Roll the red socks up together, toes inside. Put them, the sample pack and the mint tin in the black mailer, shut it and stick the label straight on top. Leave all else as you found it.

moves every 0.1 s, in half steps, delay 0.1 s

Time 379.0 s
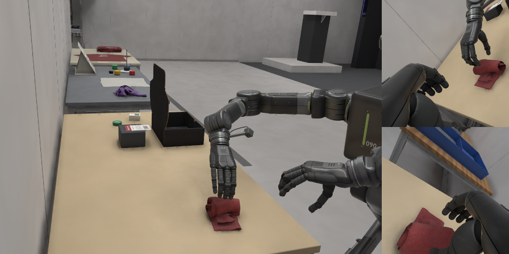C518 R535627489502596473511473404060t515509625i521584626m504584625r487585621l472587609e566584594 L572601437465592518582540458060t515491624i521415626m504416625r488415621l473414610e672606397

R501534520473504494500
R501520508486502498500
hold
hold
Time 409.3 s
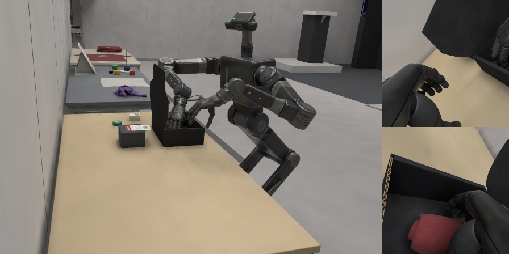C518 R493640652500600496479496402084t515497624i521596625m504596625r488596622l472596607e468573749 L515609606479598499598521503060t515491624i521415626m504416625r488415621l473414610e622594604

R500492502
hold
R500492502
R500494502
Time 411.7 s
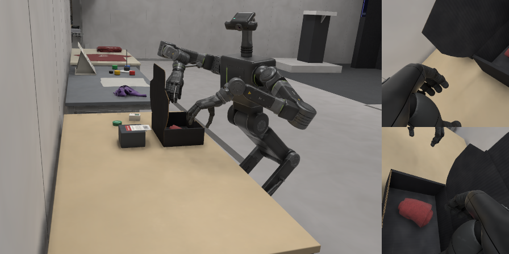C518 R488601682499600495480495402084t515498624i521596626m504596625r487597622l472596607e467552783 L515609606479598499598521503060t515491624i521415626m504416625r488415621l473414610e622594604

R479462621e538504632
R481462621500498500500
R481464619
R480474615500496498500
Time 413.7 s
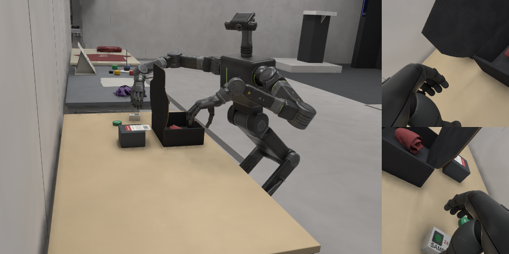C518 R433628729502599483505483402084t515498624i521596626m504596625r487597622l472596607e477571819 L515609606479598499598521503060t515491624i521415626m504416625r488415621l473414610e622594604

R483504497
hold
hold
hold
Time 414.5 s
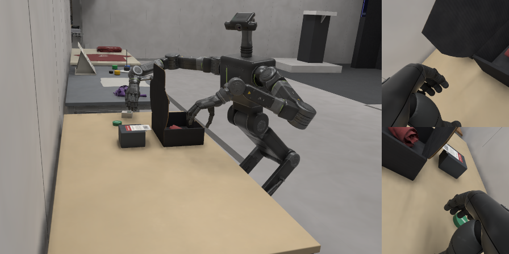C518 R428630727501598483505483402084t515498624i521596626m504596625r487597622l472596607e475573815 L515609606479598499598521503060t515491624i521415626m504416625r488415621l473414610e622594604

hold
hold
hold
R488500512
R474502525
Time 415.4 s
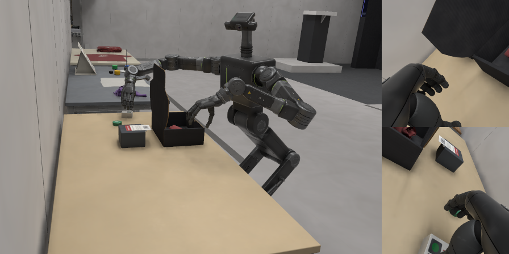C518 R420631735501598482505482402084t515498624i521596626m504596625r487597622l472596607e474574814 L515609606479598499598521503060t515491624i521415626m504416625r488415621l473414610e622594604

R479502520
hold
hold
R502498502500500500500
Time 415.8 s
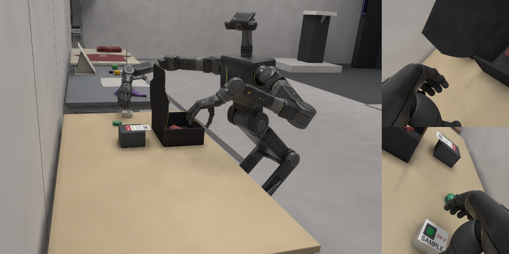C518 R415631739501598482505482402084t515498624i521596626m504596625r487597622l472596607e473574813 L515609606479598499598521503060t515491624i521415626m504416625r488415621l473414610e622594604

hold
hold
R502510500t500506500i500496500m500495500r500496500l500495502
R502524500
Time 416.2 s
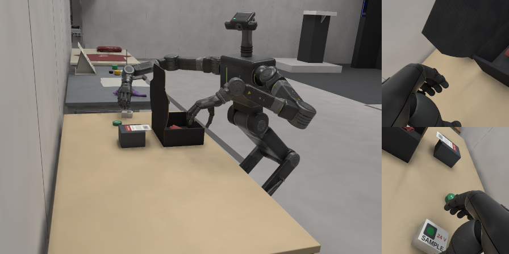C518 R415631739501598482505482402083t515498624i521596626m504596625r487596622l472596607e473574813 L515609606479598499598521503060t515491624i521415626m504416625r488415621l473414610e622594604

R504540499500502500500t500506500i500496500m500495500r500496500l500495502
R502544502t500506500i500496500m500495500r500496500l500495501
R502542502t500506500i500496500m500495500r500496500l500496500
R502530500t499505500i500496500m500495500r500495500l500496500
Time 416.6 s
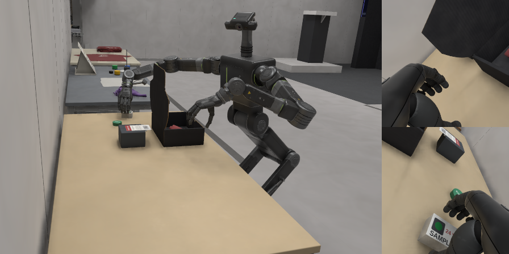C518 R416639739501598482504482402069t516506624i521590626m504589625r488591622l473587610e473577812 L515609606479598499598521503060t515491624i521415626m504416625r488415621l473414610e622594604

R502518500t499505500i500496500m500495500r500495500l500496500
R502506500t500505500i500496500m500495500r500495500l500495500
Rt500505500i500496500m500495500r500495500l500496500
Ri500496500m500495500r500495500l500496500
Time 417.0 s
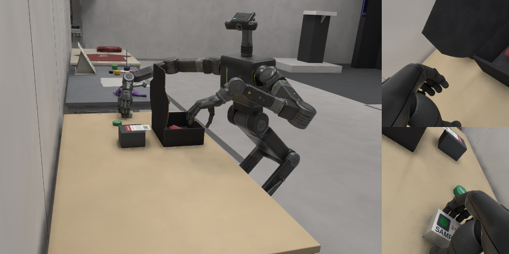C518 R416642739501598482504482402058t515511624i521585626m504583625r488585622l473581609e473579811 L515609606479598499598521503060t515491624i521415626m504416625r488415621l473414610e622594604

Rt500504500i500496500m499495500r500495500l500496500
Rt500504500i500495500m499495500r500495500l500496500
Rt500504500i501495500m500495500r500495500l500496500
Rt500504500i501495500m500495500r500495500l500496500
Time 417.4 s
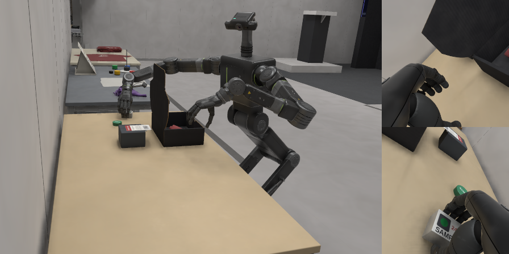C518 R416642739501598483504483402049t515515624i521580626m504577625r488578622l473577609e473579811 L515609606479598499598521503060t515491624i521415626m504416625r488415621l473414610e622594604

Rt500504500i500495500m500495500r500495500l500496500
Rt500499500i500495500m500499500r500495500l500496500
Ri500495500r500495500l500495500
Ri500494500r500500499l500495500
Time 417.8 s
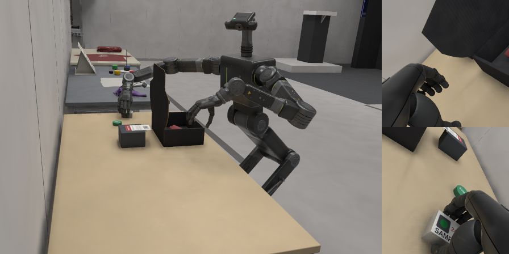C518 R416642739501598482504482402044t515515624i521573626m504574626r488572622l472571609e473579811 L515609606479598499598521503060t515491624i521415626m504416625r488415621l473414610e622594604

Rt500509499i500497499m500497499r500498499l500499500
Rt501519497i500494498m500494498
Rt502526495i499490497m500493498
hold
Ri499488497m500492498r500497500l500499500
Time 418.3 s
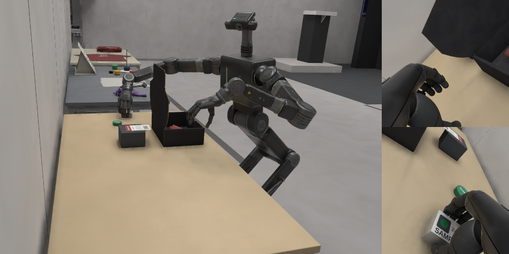C518 R416643739501598483504482402040t515517624i521573625m504572625r487572621l472569609e473579811 L515609606479598499598521503060t515491624i521415626m504416625r488415621l473414610e622594604

Rt501523495
hold
R502494502i500488498r500496499
R502486502
R502466502
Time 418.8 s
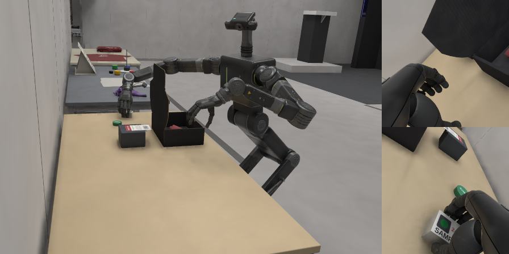C518 R416642739501598483504483402040t516518624i520572625m503572625r487572621l472569609e473579811 L515609606479598499598521503060t515491624i521415626m504416625r488415621l473414610e622594604

R502442500
R512418502500502500500e510462525
R528406510500506500500e519456541
R549402516500510500500
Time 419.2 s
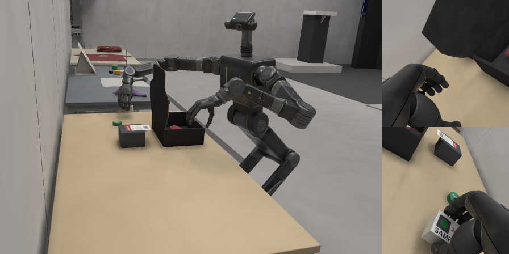C518 R417631739501598483503482402040t516517624i520572625m503572625r487571621l472569609e474575813 L515609606479598499598521503060t515491624i521415626m504416625r488415621l473414610e622594604

R568404521500512500500
R583406525500514500500
R587410526500516500500
R589410526500518498500t499523495
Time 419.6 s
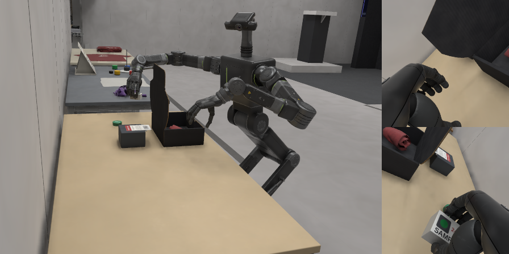C518 R430613743499598483495482402040t516517624i520572625m503572625r487571621l472569609e482569827 L515609606479598499598521503060t515491624i521415626m504416625r488415621l473414610e622594604

R589414522500518498500
R588418508500516498500
R585432486500514500500
R582450456500512498500
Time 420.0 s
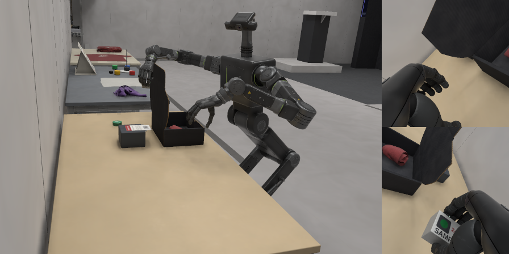C518 R446597746497598483484482403040t515517624i520572625m503572625r487571621l472569609e494568838 L515609606479598499598521503060t515491624i521415626m504416625r488415621l473414610e622594604

R579466428500510498500
R578474408500508498500
R579480400500508500500e449472452
R579480400500508500500e446462442 Le502496500
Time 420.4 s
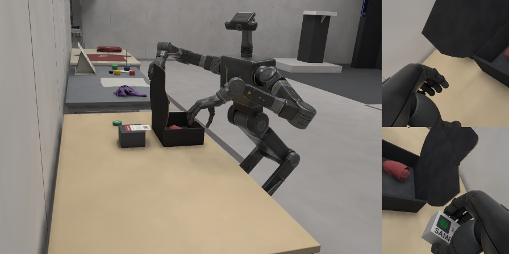C518 R461591732496598483477482404040t515517624i520572625m503572625r487571621l472569609e492566837 L515609606479598499598521503060t515491624i521415626m504416625r488415621l473414610e622594604

R579480400500508498500e442456431
R573486403500508498500e440458419
R567496404500510498500e442456408
R553518406498512500500
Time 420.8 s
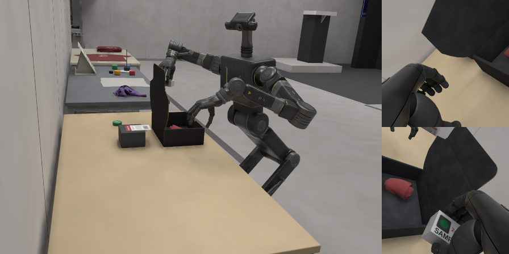C518 R477588711495599484471483406040t515517624i520572625m503572625r487571621l472569609e478557819 L515609606479598499598521503060t515491624i521415626m504416625r488415621l473414610e622593604

R536544411498514500500
R520570414498514500500
R508582416498516498500
R503592422500516498500
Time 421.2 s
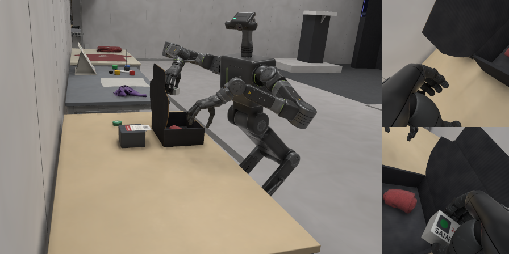C518 R482597696494598484464483408040t515517624i520572625m503572625r487571621l472569609e471555804 L515609606479598499598521503060t515491624i521415626m504416625r488415621l473414610e622593604

R503594431500516500500e472542401
R502596449500512500500e481546424
R501594469498508500500e488552453
R500594488
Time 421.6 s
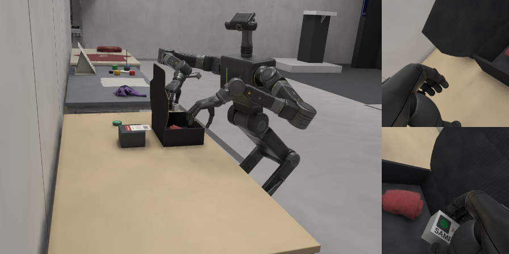C518 R483616683493599485456483412040t515517624i520572625m503572625r487571621l472569609e465562786 L515609605479598499598521503060t515491624i521415626m504416625r488415621l473414610e622594604

R498588500
R499580504
R501570504
R500556502e501534496
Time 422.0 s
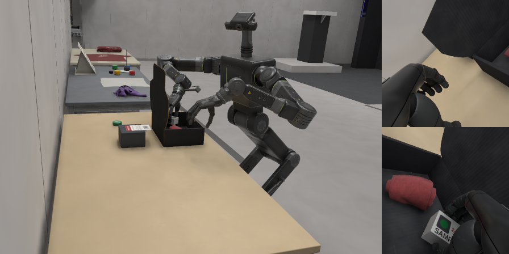C518 R482632682493599484455483412040t515517624i520572625m503572625r487571621l472569609e465573783 L515609606479598499598521503060t515491624i521415626m504416625r488415621l473414610e622593604

R500542502e501522496
R500530502
R500518502
R500510502
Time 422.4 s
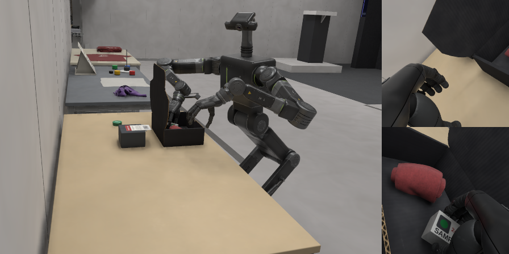C518 R482640682493598484455483412040t515517624i520572625m503572625r487571621l472569609e465578782 L515609606479598499598521503060t515491624i521415626m504416625r488415621l473414610e622593604

Rt498523495m501494499
hold
hold
hold
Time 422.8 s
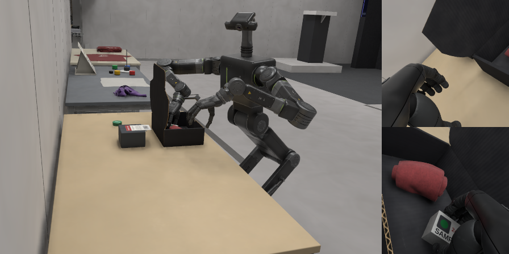C518 R482641682493598484455483412040t514517624i521572625m504572625r487572621l472569609e465579782 L515609606479598499598521503060t515491624i521415626m504416625r488415621l473414610e622593604

hold
R501498504
hold
Rt501523495r501496499
R501498504
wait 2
Rt500518497i500492499m500495499r500497499
R500496502t500506500i500497500m500498500r500499500
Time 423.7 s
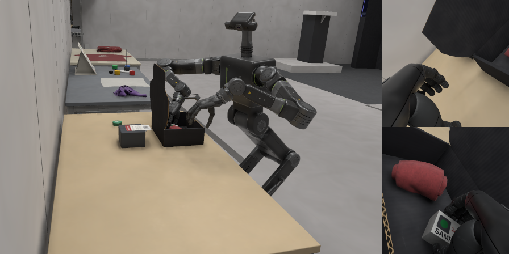C518 R482642682493598484455483412040t514517624i521572625m504572625r488572621l472569609e465580782 L515609606479598499598521503060t515491624i521415626m504416625r488415621l473414610e622594604

Rt500499500i500501500m500501500r500501500l500501500
Rt500499500m500501500r500501500l500502500
Rt500499500i500502500m500502500r500502500l500503500
Rt500499500i500502500m500503500r500503500l500503500
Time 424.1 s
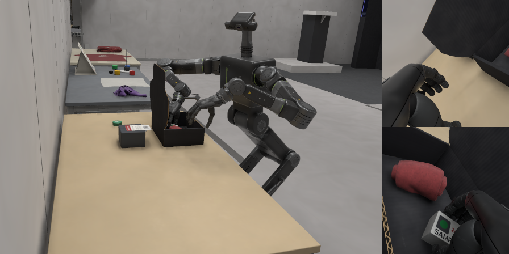C518 R482641682493598484455483412044t514515624i521574626m504573626r487573621l472569609e465579782 L515609606479598499598521503060t515491624i521415626m504416625r488415621l473414610e622594604

Rt500496500i500506500m500507500r500507500l500507500
Rt501491500i500511500m500511500r500512500l500517500
Rt501487500i500515500m500515500r500515500l500520498
Rt501484500i500517500m500517500r500516500l500518496
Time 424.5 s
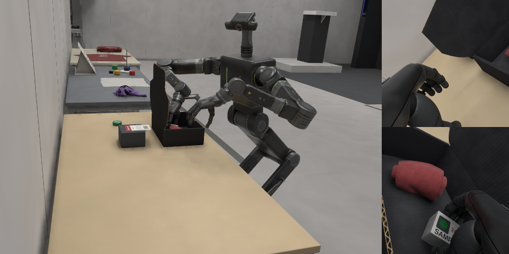C518 R482641682493598484455483412055t514511625i521580626m504581626r487581622l472579610e465579782 L515609606479598499598521503060t515491624i521415626m504416625r488415621l473414610e622593604

Ri500513500r500512500l500511496
Rt500492499m500507499r500507500
Rt500496499
R501498504
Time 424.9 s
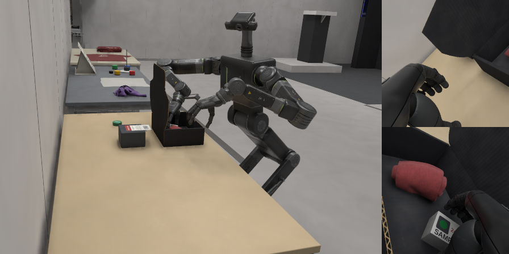C518 R482641682493598484455483412088t515495624i521599626m504598625r487598622l472598606e465579782 L515609606479598499598521503060t515491624i521415626m504416625r488415621l473414610e622593604

R501496504t500498500
R500494502
R500490502t500501500
R500482502t500502500
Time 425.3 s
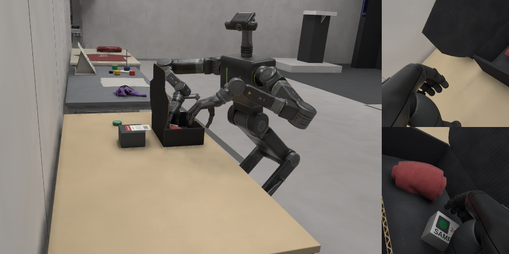C518 R482641682493598484455483412091t515493624i521599626m504598625r487598622l472598605e465579782 L515609606479598499598521503060t515491624i521415626m504416625r488415621l473414610e622594604

R500470502t500502500
R500448502
R500426502
R501402504e499434506
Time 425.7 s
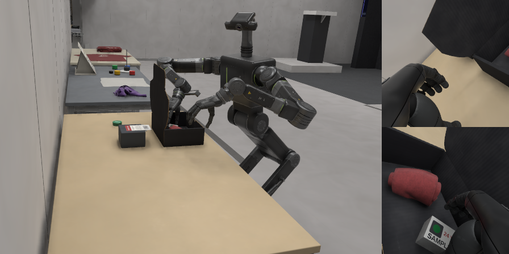C518 R482632682493598484455482412089t515495624i521599626m504598625r487598622l472598605e465574783 L515609606479598499598521503060t515491624i521415626m504416625r488415621l473414610e622594604

R499390508e502424512
R498386523e507422531
R495392543502498500500e514438550
R491404568502496500500e523446579
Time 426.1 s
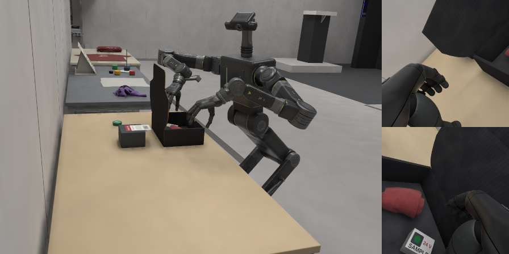C518 R482614684493598484455482412089t515495624i521599626m504598625r487598622l472598605e465563785 L515609605479598499598521503060t515491624i521415626m504416625r488415621l473414610e622594604

R488412587504494499500e531460600
R486418598
R486420600504494499500
R486420602
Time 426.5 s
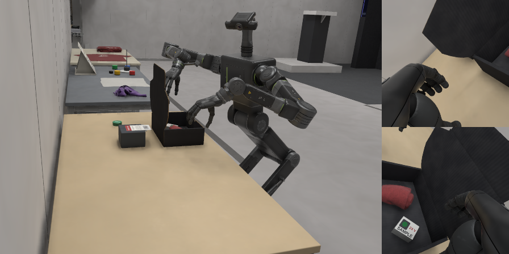C518 R480597700493599485458484411089t515495624i521599626m504598625r487598622l472598605e471555803 L515609606479598499598521503060t515491624i521415626m504416625r488415621l473414610e622593604

R486420600504494499500
R486420600504494497500
R484420600504494497500
R484420600504494497500
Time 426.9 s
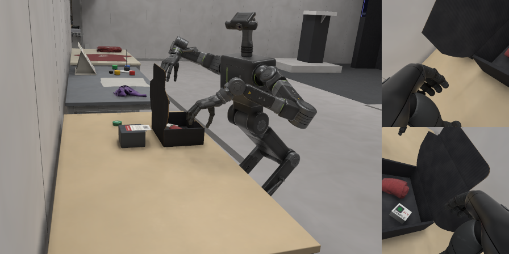C518 R477582719494599487461486409089t515495624i521599626m504598625r487598622l472598605e481555823 L515609606479598499598521503060t515491624i521415626m504416625r488415621l473414610e622593604

R484420602506494499500
R484420600
R484422598504496499500
R478438585504496497500
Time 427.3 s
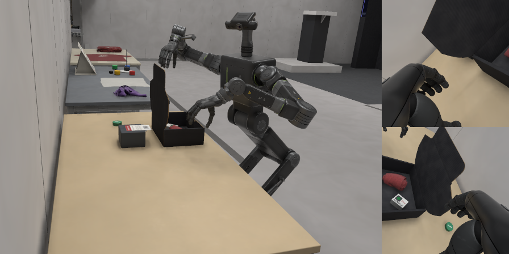C518 R475567738495599489464487408089t515495624i521599626m504598625r487598622l472598605e490559834 L515609606479598499598521503060t515491624i521415626m504416625r488415621l473414610e622593604

R470464566504496497500
R454508530
R443546499502498500500
R433578477
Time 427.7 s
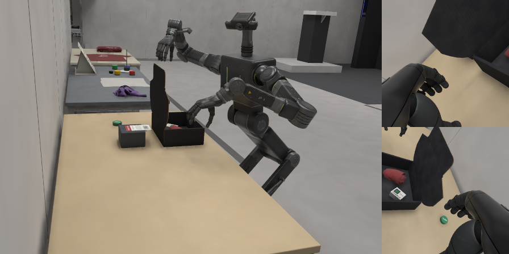C518 R468563749496599490466489407089t515495624i521599626m504598625r487598622l472598605e494561838 L516609606479598499598521503060t515491624i521415626m504416625r488415621l473414610e622593604

R429592465
R429596461
R429596461
R429598461e476500476 Le500500498
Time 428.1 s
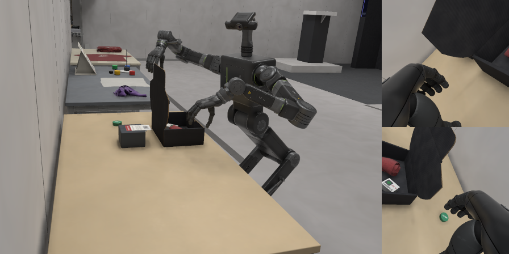C518 R455580743497599490467490406089t515495624i521599626m504598625r487598622l472598605e492564837 L515609606479598499598521503060t515491624i521415626m504416625r488415621l473414610e622593604

R429598461
R428596459500500502500
R428596459
R430594457
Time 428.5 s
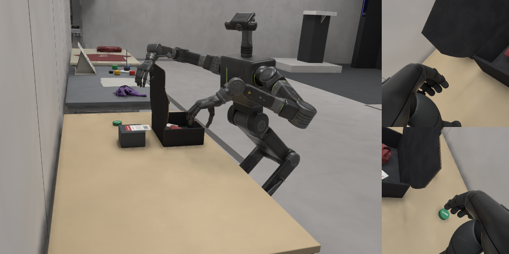C518 R440602734497600491467490406089t515495624i521599626m504598625r487598622l472598605e485564829 L515609606479598499598521503060t515491624i521415626m504416625r488415621l473414610e622593603

R431588451500498500500
R431576438502496500500
R430566422502494500500e442508406
R431556412504492501500e441506388
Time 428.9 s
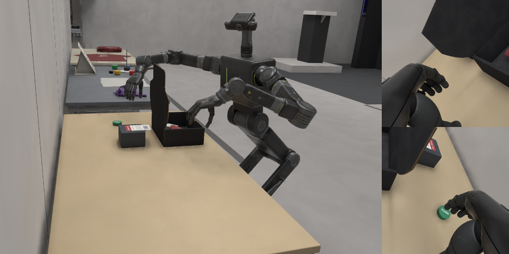C518 R428616725498600492469492405089t515495624i521599626m504598625r487598622l472598605e478566820 L515609606479598499598521503060t515491624i521415626m504416625r488415621l473414610e622593603

R432550406504490501500
R434546406504490499500
R439542413504492499500
R454532431504494499500
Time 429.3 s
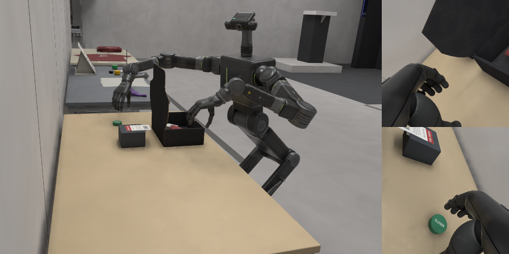C518 R413627706500600495475495403089t515495624i521599626m504598625r487598622l472598605e466571792 L515609606479598499598521503060t515491624i521415626m504416625r488415621l473414610e622593604

R470520452502496502500
R486506476
R495502493
hold
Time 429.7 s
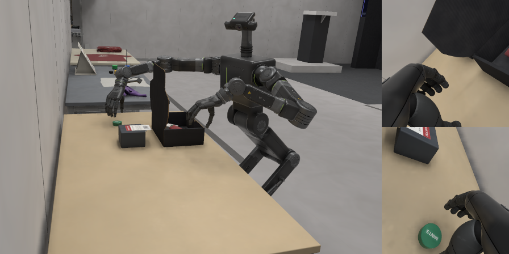C518 R409630700499600497477497403089t515495624i521599626m504598625r487598622l472598605e465573782 L515609606479598499598521503060t515491624i521415626m504416625r488415621l473414610e623593604

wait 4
R502496500
hold
hold
hold
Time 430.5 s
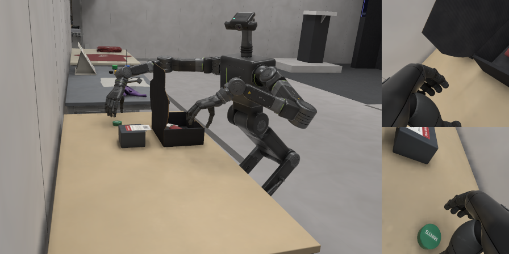C518 R409630700499600496477496403089t515495624i521599626m504598625r487598622l472598605e464573782 L515609606479598499598521503060t515491624i521415626m504416625r488415621l473414610e623593604

R500510502t500504500i500499499m500497500r500498500
R500524502t500506500i500496499m500495500r500496500l500499501
R502540502t500506500i500496500m500495500r500495500
R502546502t500506500i500494500m500495500r500495500l500497501
R500546502t500506500i500494500m500495500r500495500l500495502e500520490
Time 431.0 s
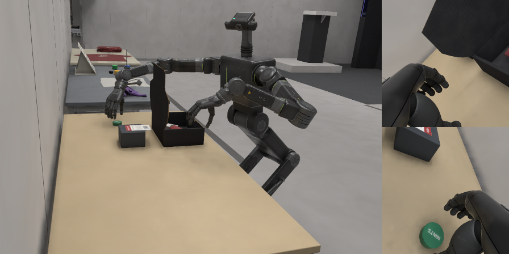C518 R409634700499600496477496403079t515501624i521595625m504594625r487595622l472597606e465576781 L515609606479598499598521503060t515491624i521415626m504416625r488415621l473414610e623593604

R500540502t500506500i500495500m500495500r500495500l500495502e500516490
R500526502t500505500i500494500m500495500r500495500l500494501
R502514502t500505500i500494500m500495500r500495500l500495500
Rt500505500i500495500m500495500r500495500l500497500
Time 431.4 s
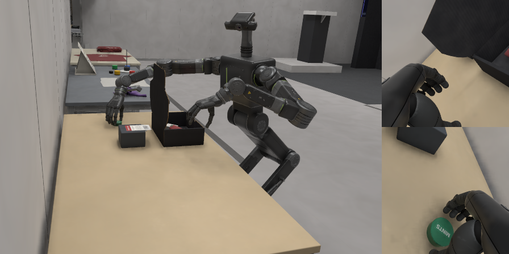C518 R409642699499600496477496403066t515507624i521588625m504588625r487588622l473589609e465579780 L515609606479598499598521503060t515491624i521415626m504416625r488415621l473414610e623593604

Rt500505500i500495500m500495500r500495500l499501499
R500498502t500504500i500495500m500495500r500495500l499503498
Rt500504500i500495500m500495500r500495500l499504498
Rt500504500i500495500m500495500r500495500l499506498
